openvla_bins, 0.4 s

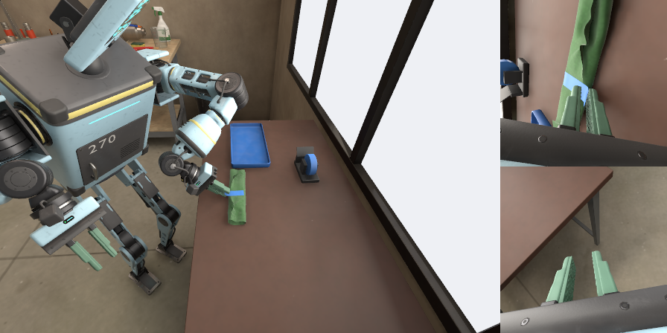R -307 192 494, 50 82 29, -51 55 -66, 24. L -88 88 824, 75 47 47, -66 59 46, 9. Base. Camera 634, 3 -76 -65

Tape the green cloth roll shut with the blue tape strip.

128 128 128 128 128 128 56 121 126 126 128 128 128 31 128 128 128
